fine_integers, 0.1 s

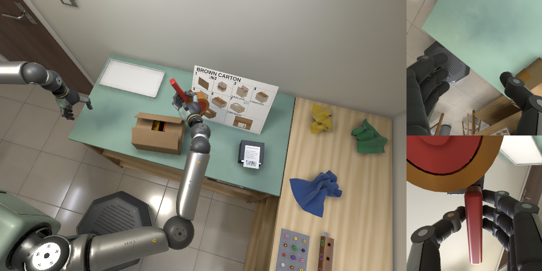R 772 -261 321, 64 68 -35, -77 55 -32, 16, tips 0 -17 144, 23 17 147, 0 16 146, -23 15 146. L 534 176 229, -4 -3 -100, 76 -65 -2, 73, tips 0 46 145, 23 -43 147, 0 -44 147, -23 -44 147. Base. Camera 348 -567 1224, 31 15 -94, 44 -90 0
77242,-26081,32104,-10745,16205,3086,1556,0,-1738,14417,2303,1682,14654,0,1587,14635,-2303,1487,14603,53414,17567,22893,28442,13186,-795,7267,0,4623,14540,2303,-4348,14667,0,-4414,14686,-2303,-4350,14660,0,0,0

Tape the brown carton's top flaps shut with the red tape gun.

77268,-25994,32182,-10784,16197,3021,105,0,1360,12715,2303,-302,13767,0,-306,13839,-2303,-263,13861,53442,17654,22869,28416,13176,-801,7209,0,4661,14538,2303,-4385,14668,0,-4404,14693,-2303,-4347,14661,-1043,544,-1029
